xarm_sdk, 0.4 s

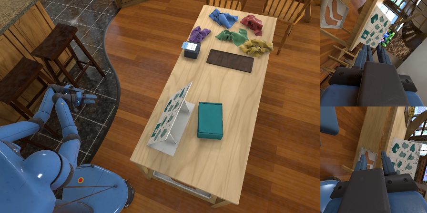R 587 74 132, 56 -61 -57, 39 -42 82, 42. L 606 186 117, 20 -97 -10, 37 -2 93, 36. Base. Camera 103 -702 1296, 44 24 -87, 36 -93 -7
right.set_servo_cartesian([587.1, 73.9, 132.2, 124.8, 0.0, 42.5])
right.set_gripper_position(378)
left.set_servo_cartesian([606.3, 185.9, 117.4, 96.2, 21.2, 13.9])
left.set_gripper_position(323)
base.move(0.0, 0.0, 0.0)

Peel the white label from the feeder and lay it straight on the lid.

right.set_servo_cartesian([587.8, 73.9, 131.5, 124.8, 0.0, 42.5])
left.set_servo_cartesian([606.9, 185.7, 116.9, 96.2, 21.2, 14.0])
base.move(47.6, 30.4, -2.6)
